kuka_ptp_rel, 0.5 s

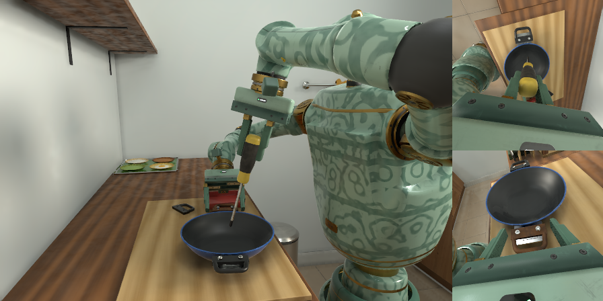R joints 72 56 -75 123 -100 43 -38, 452 -69 71, 14 81 -57, 99 -17 0, 88. L joints 129 42 -85 121 -111 112 103, 442 135 266, 23 -8 -97, 82 -51 24, 29. Torso joints 223. Base. Camera 621 698 384, -22 -96 -19, -97 22 -1

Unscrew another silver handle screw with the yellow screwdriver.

R: PTP_REL {A1 -0.06, A2 0.09, A3 0.07, A4 0.02, A5 0.17, A6 0.07, A7 -0.15}
R: GRIP(61.3)
L: GRIP(0.2)
